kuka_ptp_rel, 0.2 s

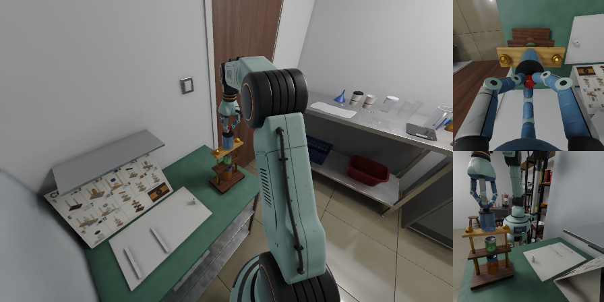R joints 29 27 71 3 75 -92, 509 -275 387, 6 -2 -100, 47 88 1, 12, tips 0 -13 146, 13 8 146, -13 7 146. Torso joints 319. Base. Camera 32 154 781, 58 -51 -64, -66 -75 0

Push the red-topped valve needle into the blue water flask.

PTP_REL {A1 -0.04, A2 -0.11, A3 0.34, A4 -0.02, A5 -0.41, A6 0.04}
GRIP(0.3)
SET_thumb({thumb_x 0.0, thumb_y -3.3, thumb_z 1.1})
SET_index({index_x 4.4, index_y 1.3, index_z 2.4})
SET_middle({middle_x -3.9, middle_y 2.6, middle_z 3.1})
